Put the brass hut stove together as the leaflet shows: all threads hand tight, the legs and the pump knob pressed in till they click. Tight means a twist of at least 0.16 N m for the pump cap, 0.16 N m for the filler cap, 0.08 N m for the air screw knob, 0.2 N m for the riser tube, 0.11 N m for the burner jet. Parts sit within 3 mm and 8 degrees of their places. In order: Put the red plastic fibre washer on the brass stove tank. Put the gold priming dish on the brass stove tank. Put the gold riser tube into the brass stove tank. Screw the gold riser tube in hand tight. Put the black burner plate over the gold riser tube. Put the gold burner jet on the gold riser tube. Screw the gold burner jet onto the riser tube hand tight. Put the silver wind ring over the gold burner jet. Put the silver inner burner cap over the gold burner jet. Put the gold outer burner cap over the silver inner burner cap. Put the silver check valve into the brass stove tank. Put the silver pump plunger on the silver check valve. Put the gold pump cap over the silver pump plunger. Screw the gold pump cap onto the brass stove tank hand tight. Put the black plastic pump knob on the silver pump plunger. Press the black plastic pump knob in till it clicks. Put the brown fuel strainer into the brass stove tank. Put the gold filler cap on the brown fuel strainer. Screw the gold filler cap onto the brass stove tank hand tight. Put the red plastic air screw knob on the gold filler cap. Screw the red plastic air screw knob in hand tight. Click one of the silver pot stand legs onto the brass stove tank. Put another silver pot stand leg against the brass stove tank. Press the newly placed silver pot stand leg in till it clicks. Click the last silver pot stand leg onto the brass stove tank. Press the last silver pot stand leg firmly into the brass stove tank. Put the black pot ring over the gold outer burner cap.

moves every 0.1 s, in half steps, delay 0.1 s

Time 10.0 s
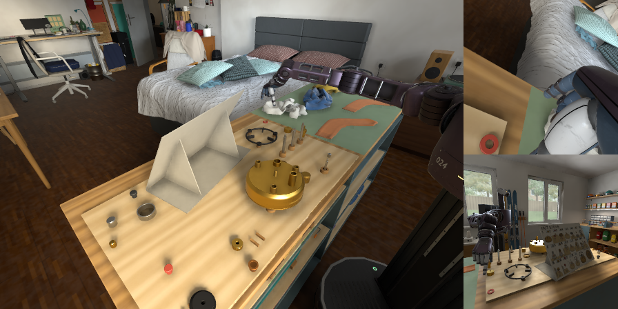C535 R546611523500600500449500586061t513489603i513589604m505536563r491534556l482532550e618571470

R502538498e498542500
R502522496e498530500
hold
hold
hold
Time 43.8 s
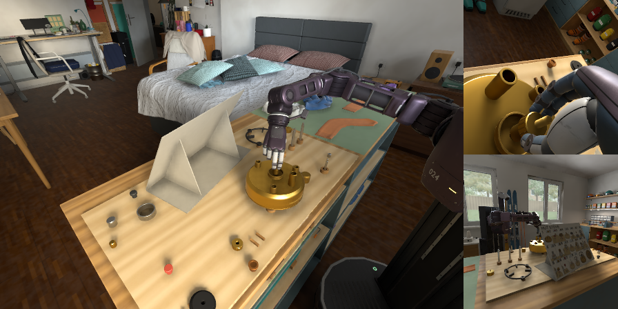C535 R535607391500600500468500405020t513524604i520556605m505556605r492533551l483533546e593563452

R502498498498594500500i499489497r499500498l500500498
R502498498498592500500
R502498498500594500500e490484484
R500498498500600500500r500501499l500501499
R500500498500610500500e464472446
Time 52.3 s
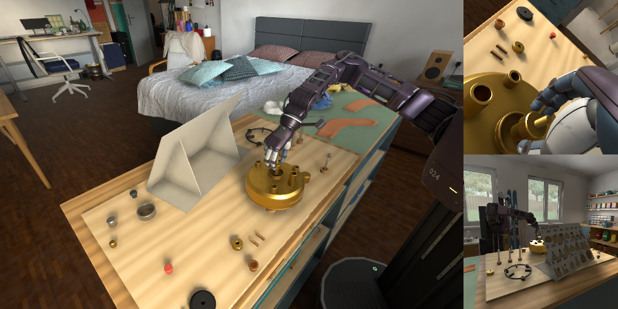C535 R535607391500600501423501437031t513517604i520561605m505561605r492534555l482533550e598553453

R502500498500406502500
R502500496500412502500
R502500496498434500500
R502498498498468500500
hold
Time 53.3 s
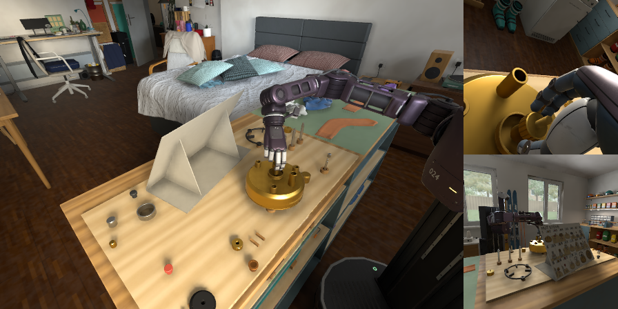C535 R535607391500600500501500400031t513517604i520561605m505561605r492534555l482533550e589564447

hold
Ri500496500
Rt500504500i500496500m500501500
R502498498t500501500i500496500
Rt500504499i499499500m500498500
Rt501513496i499495498m499493498r499500498l500500498
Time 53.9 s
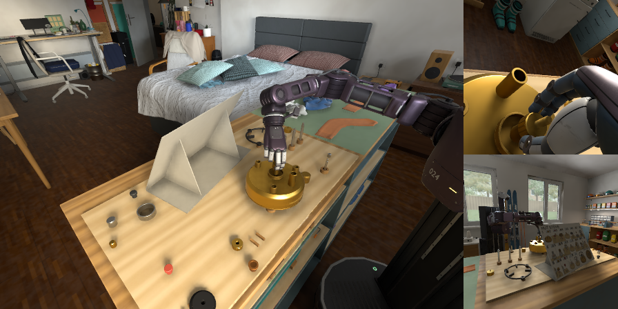C535 R535607391500600500501500400023t513522605i521557606m506559605r492534555l482533550e589564447

Rt502520493i498491497m499490497
R502498498500512500500t502520493i498490497m499490497r500500497l501500498
R502498498500536500500t501517495i499491498l501501498
R502498498500562502500t501513496i499492498m500493498r500500498e532474532
R502498498502584500500t501514496r500500498l500500498
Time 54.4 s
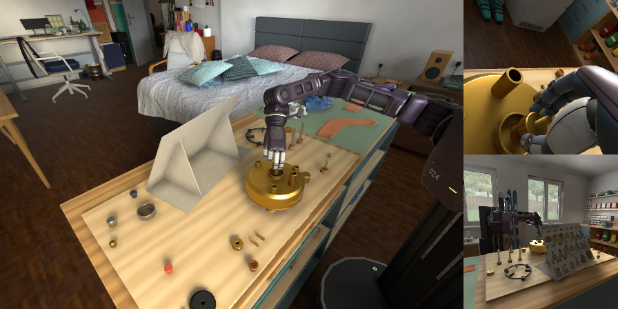C535 R535607391500600500484500401020t513524604i520556605m505556605r492534552l483533547e590564449

R502498498500594500500t501516495r500500498l500500498
R500498498498594500500t501518494i499491497m500492497r500500498
R502498498498592500500t502520493i499490497m500491496r500500498l500500498
R502500498500592500500i498489497m500490496r500501498e500478492
R500500498500596500500t502520493l500501499e486496484
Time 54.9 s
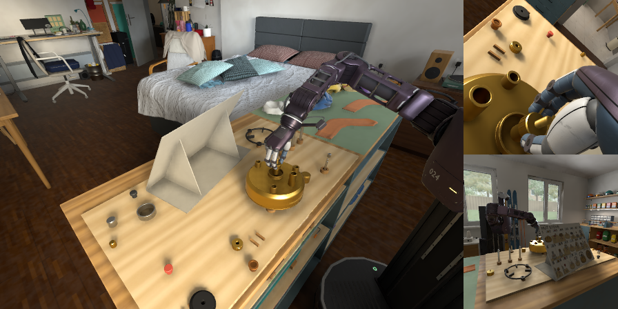C535 R535607390500600500416500445019t513524604i521556605m505557605r492534549l482533544e598552453

R500498500500604500500l500501499
R500498498500610500500e464464438
R500500498500610500500r499501499l500501499e464436412
R500500498500598500500e474420398
R502498500500576500500t501519494i499491497m500492497e486432408
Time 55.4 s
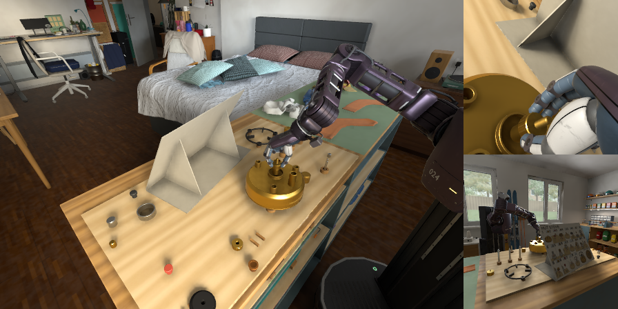C535 R535607390500600499407501537019t513524604i520556605m505556605r492535548l482535543e591544441

R502498502502540502500t500514496i499493498m500494498r500501499
hold
Rt501516495
Rt501518494i499492498m500493498
Rt500511497i499495499m500496499
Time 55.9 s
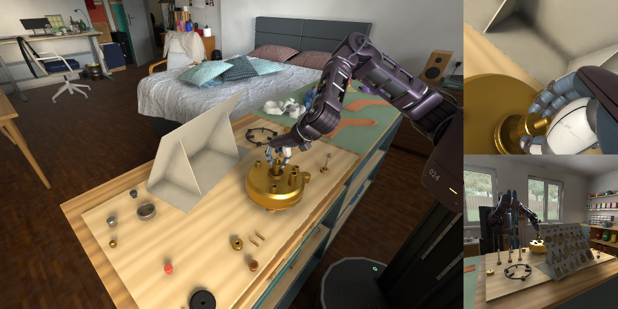C535 R535607390499600500420499559020t513523604i520556605m506556605r491536547l482535543e589536428

Rt500502500i500499500m500499500
Rt500498500i500502500m500502500
Rt500496500i500504500m500504500
R502500498i500504500m500504500
Rm500502500
Rt500498500r500499501l500500501
hold
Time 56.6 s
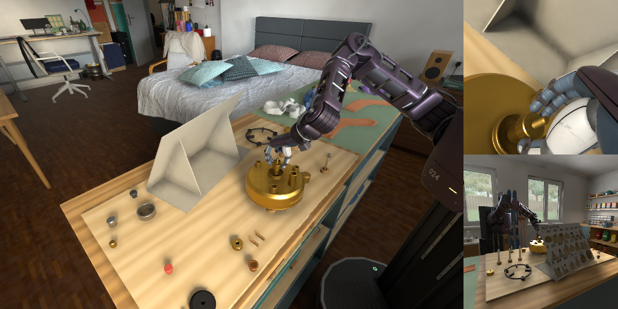C535 R535607391499600500419499559029t513519604i521560605m506560605r491536547l482535543e589536429

R502498498500492500500m500501500r500498505l500498504
R502498498500470500500r500499503l501497504
R502498498500442500500i499501500r500499506l501499505
R502500498498412498500l501500503e526550590
R502500500500394500500r500500504l500500502
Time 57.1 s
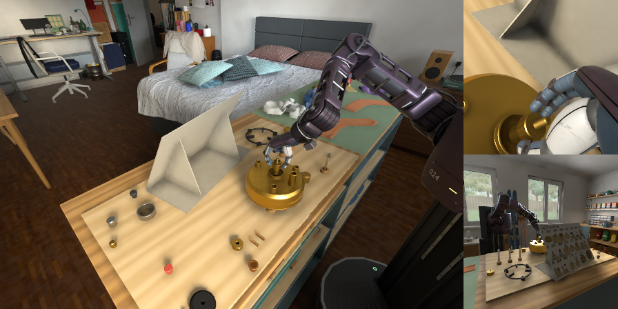C535 R535607390500600500408500540031t513517604i520561605m506561605r492534552l482533547e591537434

R502500502500392502500l500500501
R502498498500396502500r500500501l500500501
R500498496500404500500
R500498498498408500500
R500498500498410500500
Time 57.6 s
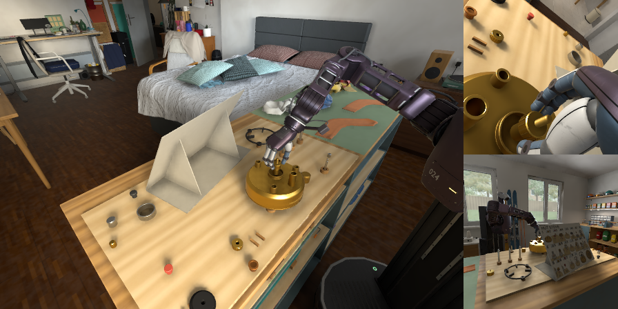C535 R535607391500600501413501450031t513517604i520561605m506561605r492534555l482533550e598549452

R500500500500406500500
R500500498500404500500
R500500496498408500500
R502498496498420500500
R502498496500450502500
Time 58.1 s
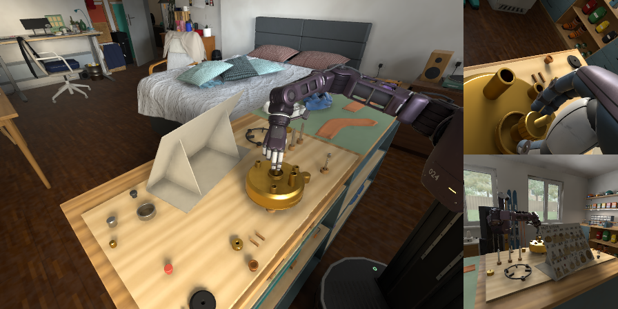C535 R535607391500600500479500402031t513517604i520561605m506561605r492534555l482533550e592562450

hold
hold
R504500500500500500500
hold
hold
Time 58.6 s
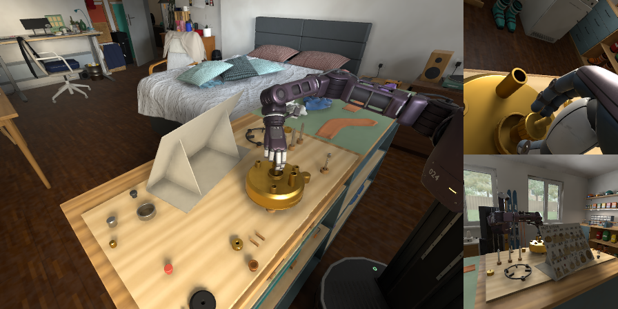C535 R535607391500600499501499400031t513517604i520561605m506561605r492534555l482533550e589564447

Rt499505500i500495500m500495500
hold
Rt500505500i500495500m500495500
Rt500505500i500495500m499500500
Rt500503499i500498499m499498499
Rt501511497i499494498m499494498r500500498l500500499
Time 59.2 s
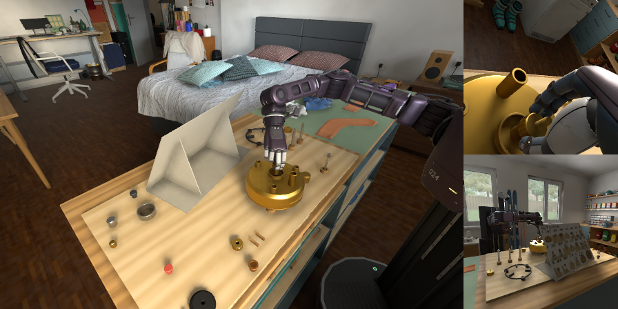C535 R535607391500600499501499400023t512522605i520557605m505558605r492534555l482533550e589564447

Rt501515495i499492497m500491497l501500498
Ri499492498r500500497
R502498498500504500500t501514496i499492498l501500498
R502498498500524500500r500500498l500500498
R502498498502548500500r500500498l500500498e526478526
R502498500502574500500r500500498l500500498
R500498500500592500500t502517495i499491498m500491497r500500498
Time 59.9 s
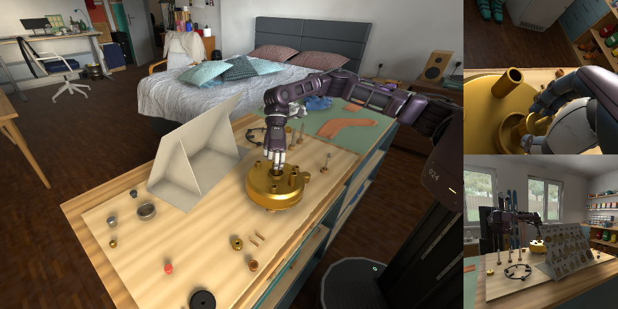C535 R535607391500600500484500401020t512523604i520556605m505557605r492534552l482533546e591562450

R500498500498594502500t502519494i498490497m500490496r500500498l500501498e534444516
R502498498498592502500t502520493i498489497m500489496r500500498
R502498498500588500500m499489496r500501498e512450490
R502500498500590498500l500501499e494488490
R500500500500594500500e480504482
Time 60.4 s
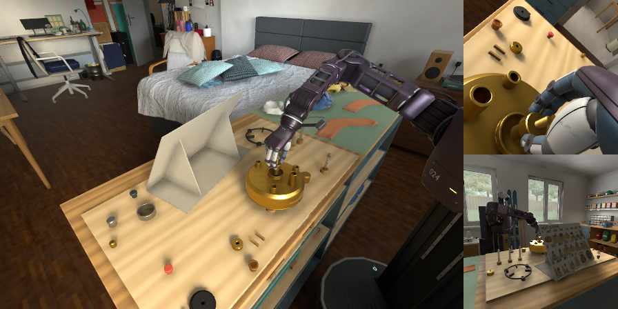C535 R535607390500600500417500445020t512524604i520556605m506557605r492534549l482534544e598549452

R500498500500602500500
R500498500500612500500r500501499e460468432
R500500498500608500500e466436410
R502500500500594500500e476424398
R502498500502564502500t500517494i498491497m500492497r499501499e488442420
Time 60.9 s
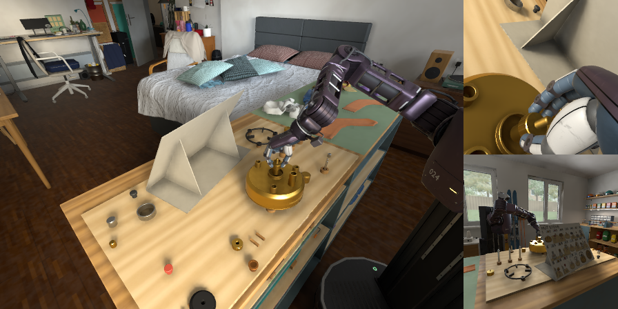C535 R535607390501600499406501533019t513524604i520555605m505556605r492535547l482535543e590543439

R502498500502530502500t500514496i498492498m500493498
R502498502500508500500
Rt500516495
Rt501519494i499491497m500492497
Rt501520493
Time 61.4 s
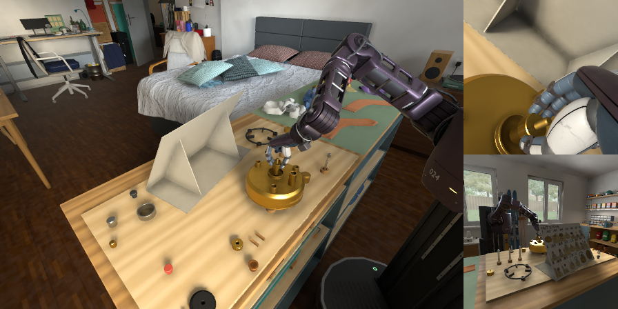C535 R535607390500600500420500560020t513523604i520555605m505555605r491536547l482535543e589536429

Rt500510498i499496499m500496499
Rt500499500i499501500m500501500
Rt500497500i499503500m500502500
Rt500496500i500504500m500505500
Rt499497500i500504500
hold
Rr500500501l500499502
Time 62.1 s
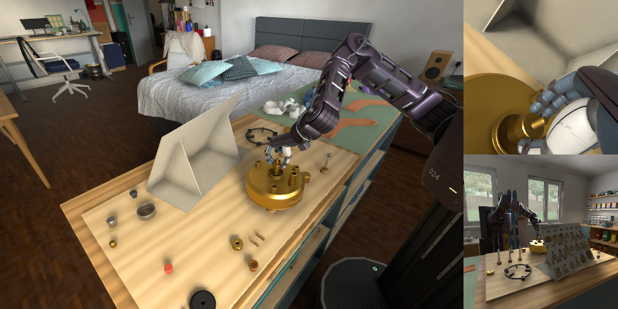C535 R535607391500600500420500559029t513518605i520559605m505560605r491536547l482535543e589536429

Rr500498505l500499503
R502500498500484500500r500499504
R502500498500462500500l501498503
R502498498500434500500r501498503l501499503
R502498498500406500500e530552592
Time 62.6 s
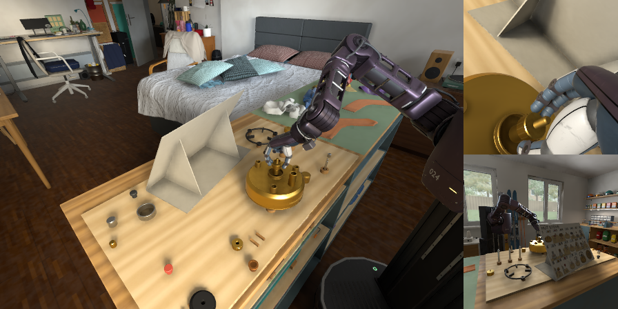C535 R535607391500600500412500548031t513517605i520561605m505561605r491535551l482533546e590537432

R502498498500392500500r500499503
R502498502500394502500l500500501
R502498498498400502500l500500501
R500498496498404500500r500501501l500500501
R498498498500410500500
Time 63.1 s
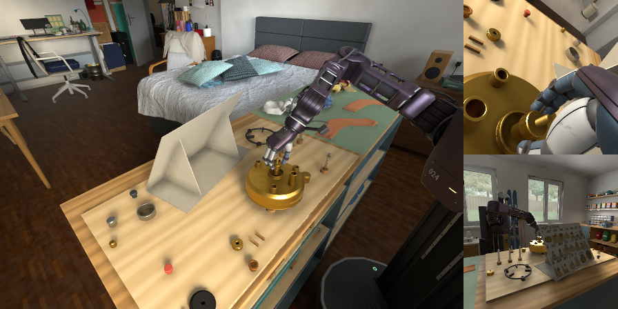C535 R535607391500600500411501454031t512517605i520561605m505561605r492533555l482533549e598548451

R500498500500408502500
R500500500498404500500
R500500498498404500500
R502500496500410502500
R502498496500428502500
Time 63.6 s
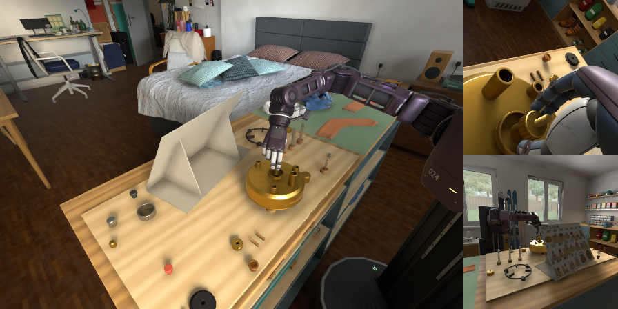C535 R535607391500600500476500403031t512517605i520561605m505561605r492534555l482533550e593561451

R502498496500462500500
R502498498500488500500
hold
hold
Rt500506500i500495500m500495500
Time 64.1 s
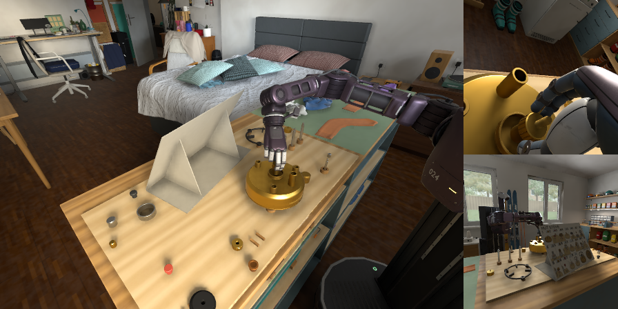C535 R535607391500600499501499400031t512517605i520561605m505561605r492534555l482533550e589564447

hold
Ri500495500m500495500
Rt500505500i501500500m500499500
Rt501507498i500497499m500496498
Rt501515496i499492498m500492497r500500498l500500498
Rt502521492i498488496m500488495l501500498
Rr500500497
R502498498500508500500t502521492i498488496m499488495l501501498
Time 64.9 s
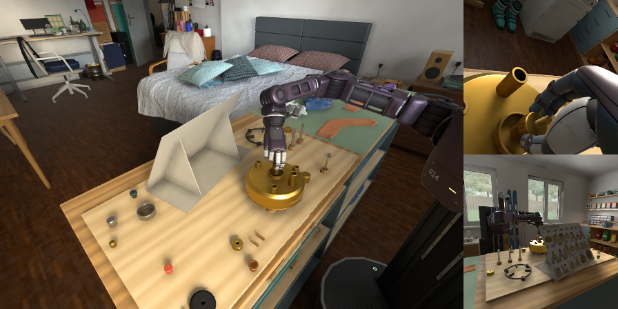C535 R535607391500600500501500400020t513524604i520556605m505556605r492534554l482533548e589564447

R504498498500530500500i499488497r500500498e516486518
R504498500500556500500r500500498l500500498
R502498500502580500500
R502498500500594500500r500500498l500500498
R502498498500596502500e532446514
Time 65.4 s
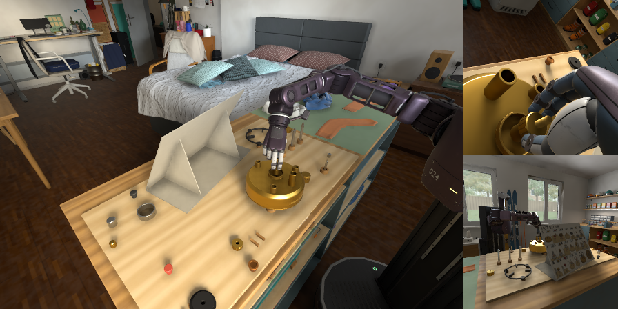C535 R535607391500600500464501407019t512524604i521556605m505556605r492534551l482533546e594560452

R502498498500594502500t503521493r500500498l500501498
R502500498500592500500e504470492
R502500500500596500500e488498488
R502500500500600500500r500501499l500501499
R502500500500608500500e466470446
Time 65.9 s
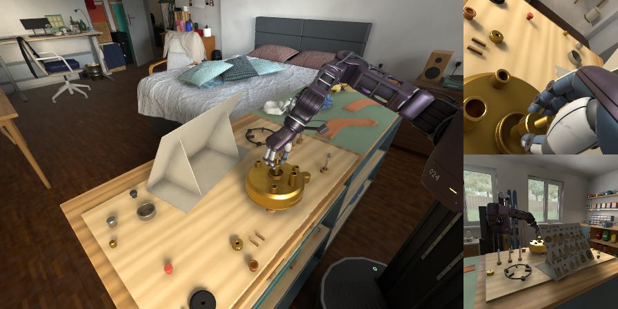C535 R535607390501600500406501466019t513524604i521556605m505556605r492534548l482534544e597552452

R502500498500610500500e462448420
R502500498502602500500e468432404
R502498500502582500500i497488496m500489496r499501499e480432406
R502498500500546502500
hold
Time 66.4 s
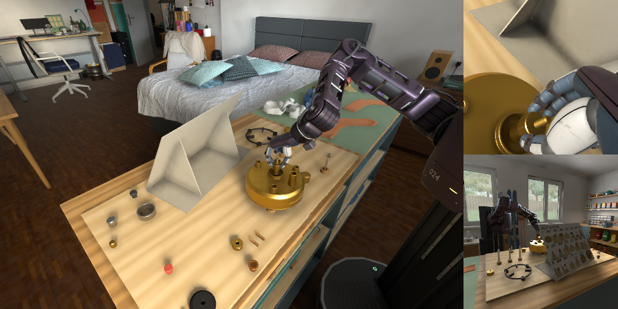C535 R535607390500600500416501553019t513524604i521556605m505555605r492535547l482535543e589539432

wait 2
Rt501516495i499492498m500493498r500501500
Rt500505499i500498499m500498499r500501500
Rt500499500i500501500m500501500r500499500
Rt500497500i500503500m500503500r500499500
Rt500495500i499505500m500505500
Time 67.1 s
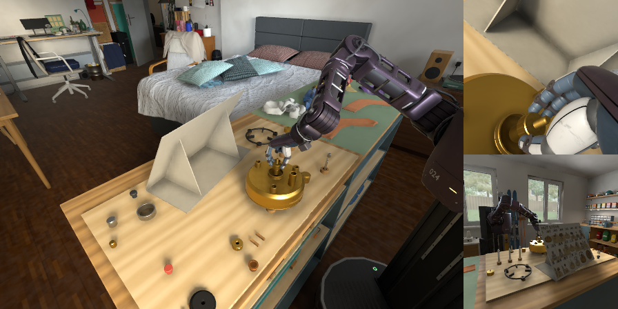C535 R535607391500600499420500559022t514522605i521557605m505556605r491536547l482535543e588537430

Rt499495500i499505500r500499502l500499501
Rt499497500i500502500r500499505l500498504
Rt499499500r500499504l500499503
R502500498500494500500l501498503
R502500498502474500500r500501503l501499504e510498516
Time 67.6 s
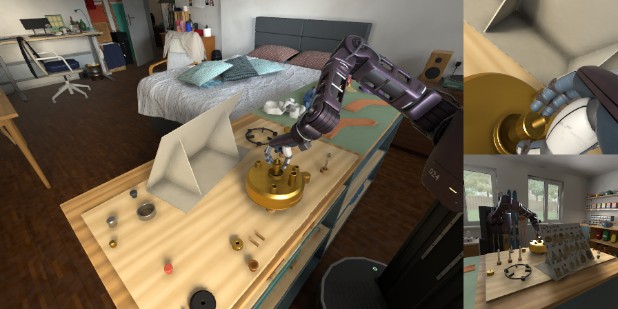C535 R535607391500600499419500559031t513517605i520561605m505561605r491534551l481533546e588537430

R502498498502448500500
R502498498500418500500r500501503e528530574
R502498500498398500500r500500502
R502500500500392500500
R502498498500394500500r500499501
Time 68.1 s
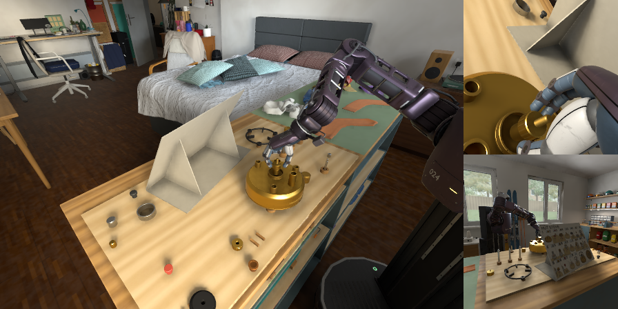C535 R535608391501600500400501508031t513517605i520561605m505561605r492534555l482532550e594542443

R500498496500402500500
R498498498498410502500
R500500498498414502500
R500500500498410500500
R500498498500406500500
